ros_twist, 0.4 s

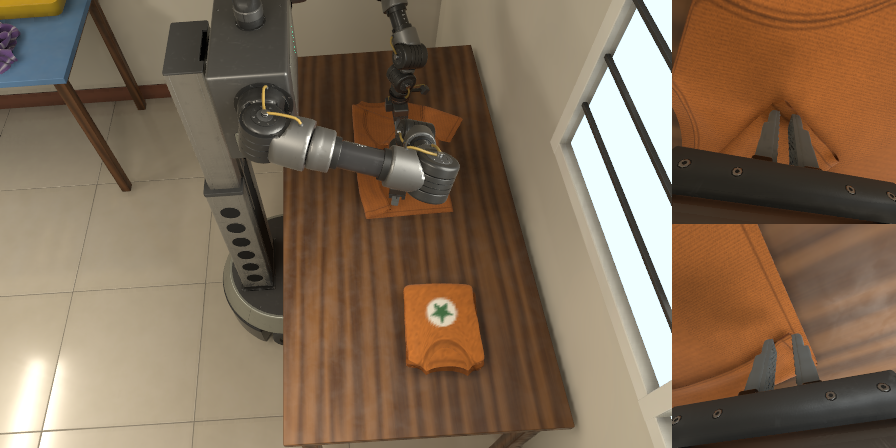R 392 -126 68, -5 1 -100, -18 -98 0, 20. L 438 210 21, 0 0 -100, 0 -100 0, 12. Base. Camera 224 -1057 1427, -1 53 -85, 100 -5 -4

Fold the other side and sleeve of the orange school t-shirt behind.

right_twist: {linear: {x: 0.063, y: 0.002, z: 0.039}, angular: {x: -0.02, y: -0.03, z: -0.36}}
right_gripper: {position: 0.024}
left_twist: {linear: {x: 0.048, y: 0.002, z: 0.007}, angular: {x: 0.00, y: 0.00, z: 0.01}}
left_gripper: {position: 0.012}
cmd_vel: {linear: {x: 0.000, y: 0.000}, angular: {z: 0.000}}
